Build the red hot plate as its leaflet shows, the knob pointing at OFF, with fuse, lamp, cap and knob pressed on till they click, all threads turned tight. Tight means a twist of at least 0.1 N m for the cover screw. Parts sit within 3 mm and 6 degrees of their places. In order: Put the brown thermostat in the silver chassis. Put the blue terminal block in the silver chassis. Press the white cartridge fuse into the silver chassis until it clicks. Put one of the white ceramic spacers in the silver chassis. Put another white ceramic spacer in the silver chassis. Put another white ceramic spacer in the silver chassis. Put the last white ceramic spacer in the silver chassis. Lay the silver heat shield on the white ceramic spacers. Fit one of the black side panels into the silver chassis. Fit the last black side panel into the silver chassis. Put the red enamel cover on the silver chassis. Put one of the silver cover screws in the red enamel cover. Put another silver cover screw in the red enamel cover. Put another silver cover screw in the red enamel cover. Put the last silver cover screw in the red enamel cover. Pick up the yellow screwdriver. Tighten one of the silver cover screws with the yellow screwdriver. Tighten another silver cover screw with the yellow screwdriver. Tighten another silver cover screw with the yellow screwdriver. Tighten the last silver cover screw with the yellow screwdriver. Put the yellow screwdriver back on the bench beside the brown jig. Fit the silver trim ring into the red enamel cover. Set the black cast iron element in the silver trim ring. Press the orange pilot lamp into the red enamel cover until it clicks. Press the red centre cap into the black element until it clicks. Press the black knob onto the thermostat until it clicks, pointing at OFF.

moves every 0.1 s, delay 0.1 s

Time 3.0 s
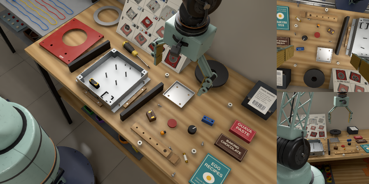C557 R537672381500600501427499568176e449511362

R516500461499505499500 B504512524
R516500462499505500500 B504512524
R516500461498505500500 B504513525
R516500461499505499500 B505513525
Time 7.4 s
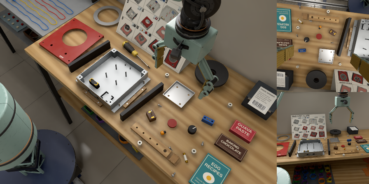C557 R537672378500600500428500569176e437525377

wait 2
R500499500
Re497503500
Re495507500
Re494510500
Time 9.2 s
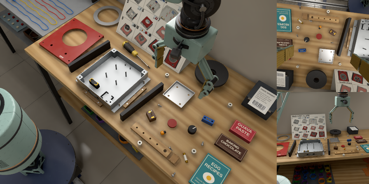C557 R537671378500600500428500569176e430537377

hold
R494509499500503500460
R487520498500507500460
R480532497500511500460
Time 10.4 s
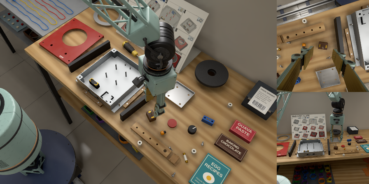C557 R517708375500600500461500592058e433539376

hold
R500500500
hold
hold
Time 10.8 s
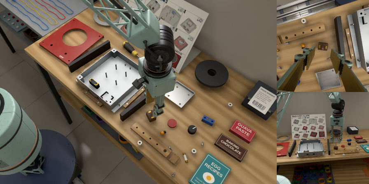C557 R517710375500600500460500592054e434540376

hold
R500511500
R500522500500499500500
R500528500
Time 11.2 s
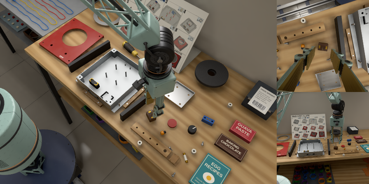C557 R517711375500600500460500592054e436541376

R500525500
R500520500
R500514500
R499506499
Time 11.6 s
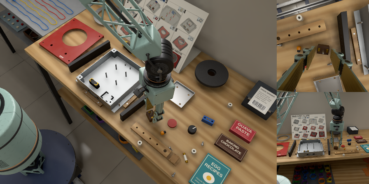C557 R517723375500600500460500591054e443546376

hold
hold
hold
R500500501500500500477
hold
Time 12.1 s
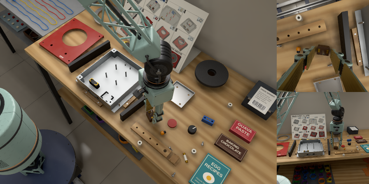C557 R517724375500600500460500591054e443547375

R500500500
hold
hold
hold
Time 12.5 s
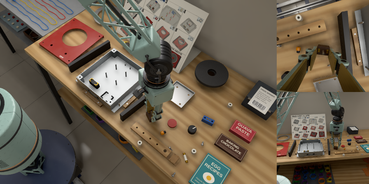C557 R517724375500600500460500591039e443547376

hold
R500500500500500500490
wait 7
R500488500
R499474500
R495458502500499500500
R489451506500497501500
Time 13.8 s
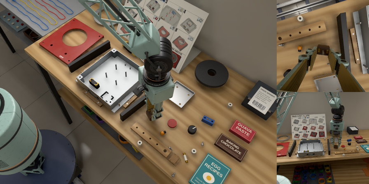C557 R516719375500600500460500591038e440544376

R473456513500493501500
R458469520500490501500
R448484525500488501500
R445494527500487502500
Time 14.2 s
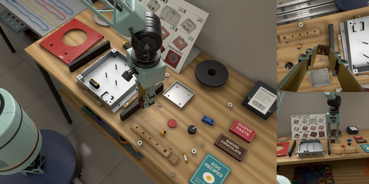C557 R506701380502600500451501587038e421532378

R444500528500486503500
R444502527500486503500
R450509524501488503500
R458518520502490503500
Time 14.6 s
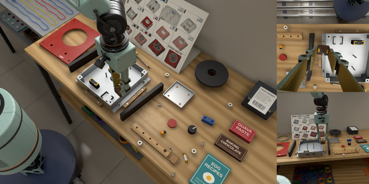C557 R485699391502600499436502577038e405524385

R472529513502493503500
R485536507501496502500
R494533503
R498523501
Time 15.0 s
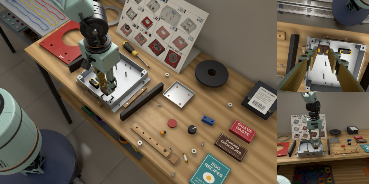C557 R469709399501600499427501568038e408526389

R499512500
R500504500
hold
hold
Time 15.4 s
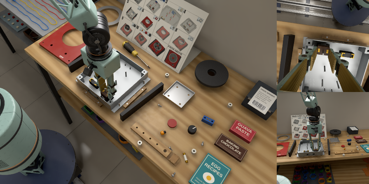C557 R468718399500600500426500567038e414529390

R501504500
R501508500
R501510500
R500508500
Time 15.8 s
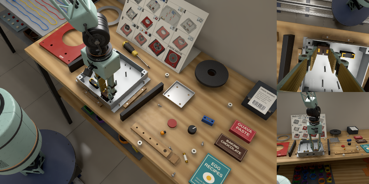C557 R469719399500600500426500567038e416529390

R500505500
hold
hold
R500501500500500500510
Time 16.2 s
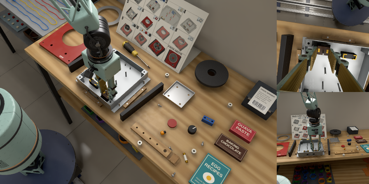C557 R469721399500600500426500567038e418531390

R500501500500500500508
hold
hold
R500498500
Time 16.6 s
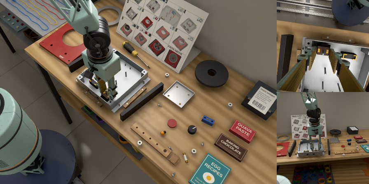C557 R469721399500600500426500567048e418531390

R500485500
R500473500
R499469500
R500475501
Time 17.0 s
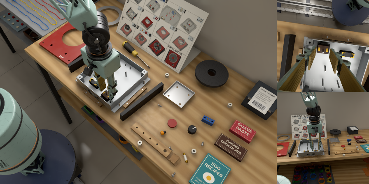C557 R469715399500600500426500567047e412528389

R500485500
hold
hold
hold
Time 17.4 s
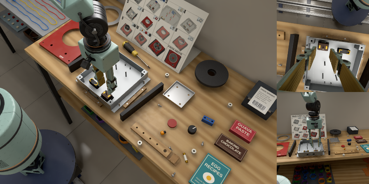C557 R469708399500600500426500567047e405524388

R507491498500500500515
R517483496500499500500
R535486490500498501500
R553496486500497501500
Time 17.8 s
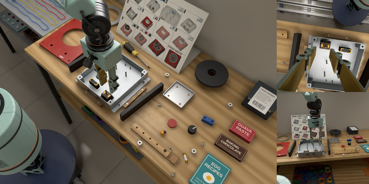C557 R472704398500600500426500567047e404524387

R564502482499497500500
R564502481499497499500
R565501481500497499500
R565501481500497498500
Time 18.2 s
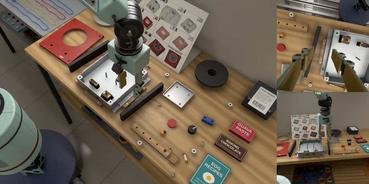C557 R493703392498600500423499564062e419531384

R565501482499497497500
R565502482499497497500
R565502481499497498500
R565502481499497497500
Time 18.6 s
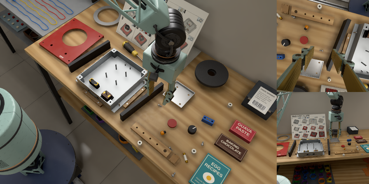C557 R522703384498600501420498560062e437542379

R565502481499497497500
R565502481499497497500
R565505482500497497500
R560509483500497497500
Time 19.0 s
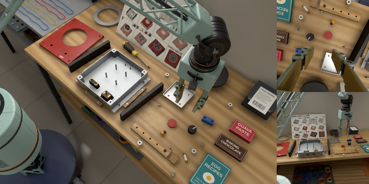C557 R553703374497600500417497556062e455557375

R545522487
R529533492499499496500
R514534496
R504527498
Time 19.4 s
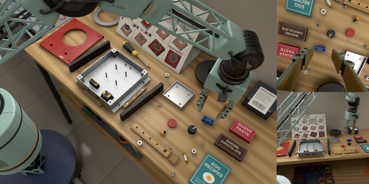C557 R573711368497600500415497553062e469574372

R500514499
hold
R500500500500500499500
hold
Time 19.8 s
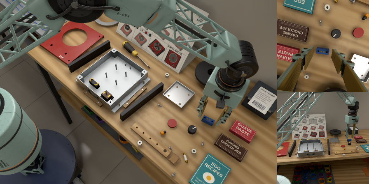C557 R574718368500600500415500553062e471576372

hold
R500508500
R500516499500499500500
R500518499
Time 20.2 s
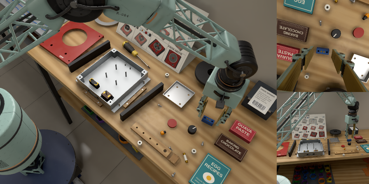C557 R574719368500600500415500553062e471576372

R500512500
R500505500
hold
hold
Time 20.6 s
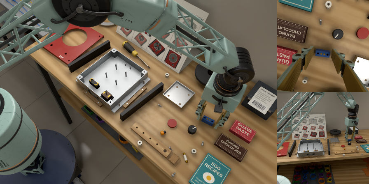C557 R574725368500600500415500552062e473579372

hold
R500500500500500500477
hold
hold
hold
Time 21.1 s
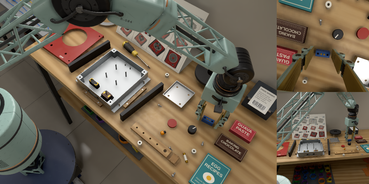C557 R574725368500600500415500552062e473579371

hold
hold
hold
hold
R500486500
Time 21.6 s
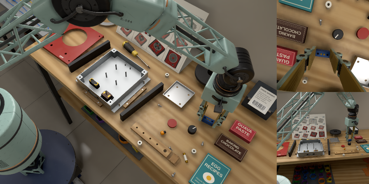C557 R574725368500600500415500552046e473579371

R499471502
R491455507
R482452515500501500500
R468461526500502501500
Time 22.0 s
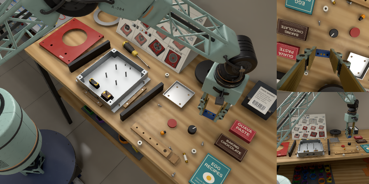C557 R573714369501600500415500552046e468572372

R456478536500503501500
R450493542500503502500
R448497543500503502500
R448500543500503503500
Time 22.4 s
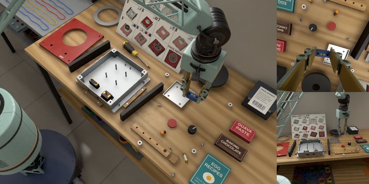C557 R552702386503600499417503556046e453556380

R448500543501503503500
R448500543501503503500
R448501543501503503500
R448501543501503503500
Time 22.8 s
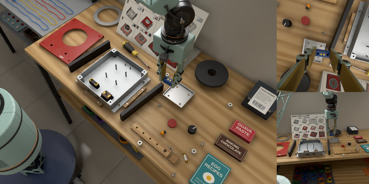C557 R530702405502600499420503560046e439545390

R449500542501503503500
R448500543501503503500
R449501543501503502500
R449503542502503502500
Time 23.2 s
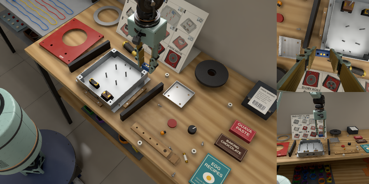C557 R508702423502600498423502564046e426537400

R452507539502503502500
R465520530502502503500
R478532519501502503500
R491534508
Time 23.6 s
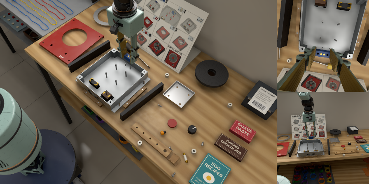C557 R490708438502600498426502567046e418533409

R497526503
R500514500
hold
hold
